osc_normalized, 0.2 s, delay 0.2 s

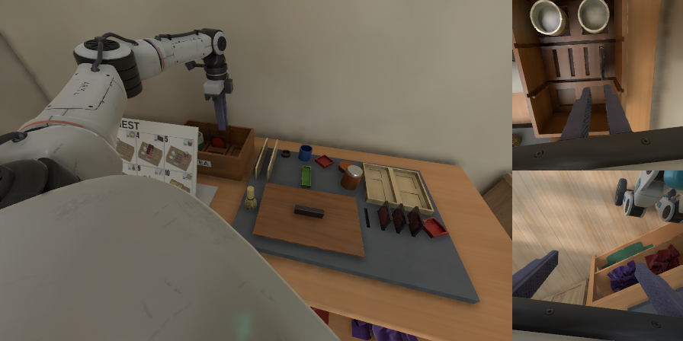R 250 -351 302, 0 0 -100, 0 100 0, 128. L 461 633 137, 0 0 -100, 77 64 0, 21. Base. Head 49 44. Camera 124 62 532, 47 54 -69, 75 -66 0

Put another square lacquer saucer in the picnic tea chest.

[0.000, 0.000, 0.000, 0.000, 0.000, 0.000, -1.00, 0.074, -0.292, 0.007, 0.006, 0.009, 0.192, 0.67, 0.000, 0.000, 0.000, 0.000, 0.000]
